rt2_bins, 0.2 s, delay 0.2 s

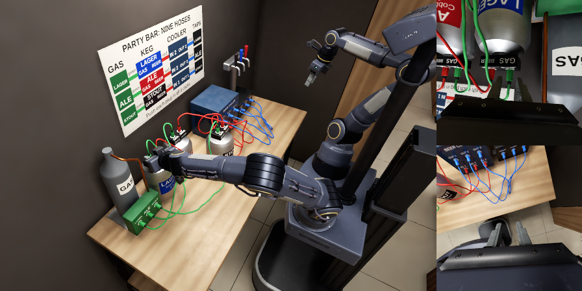R 276 -332 1163, 25 -5 -97, -21 -98 0, 31. L 687 326 1035, 85 -23 -48, 26 97 0, 31. Base. Camera 106 814 1759, 36 -64 -68, -86 -50 1

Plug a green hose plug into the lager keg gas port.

0 128 128 128 128 128 128 184 101 136 144 131 139 128 184 128 128 128
